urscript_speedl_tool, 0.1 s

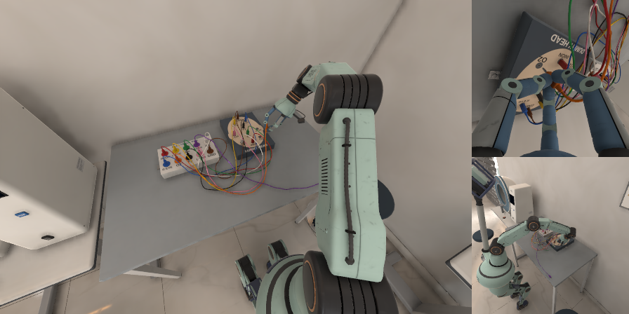R 155 520 581, -53 82 -21, -76 -57 -31, 3, tips 0 -6 145, 11 4 146, -11 4 146. Base. Head -22 52. Camera 629, 0 79 61, 100 0 0

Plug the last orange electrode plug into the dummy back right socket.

speedl(in_tool([-0.045, 0.007, 0.069, -0.25, 0.02, 0.01]), a=5)
rq_move(249)
set_thumb([0.000, 0.000, 0.000])
set_index([0.000, 0.000, 0.000])
set_middle([0.005, 0.006, -0.010])
set_base([0.000, 0.000, 0.00])
set_head([0.00, 0.00])
